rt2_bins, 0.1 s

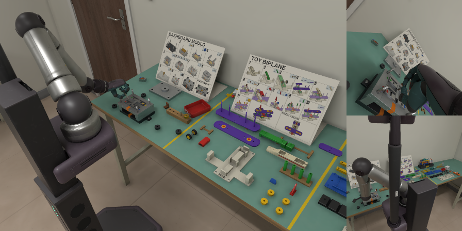R 425 236 118, 38 -27 -89, 92 7 38, 0, tips 18 36 106, 19 53 108, 7 44 65, -10 41 58, -22 41 53. Base. Camera -232 -829 941, 52 58 -63, 69 -72 -8

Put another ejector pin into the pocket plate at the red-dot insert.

0 127 129 126 128 128 128 255 128 128 128 128 128 128 128 128 128 128 128 128 128 128 128 128 128 128
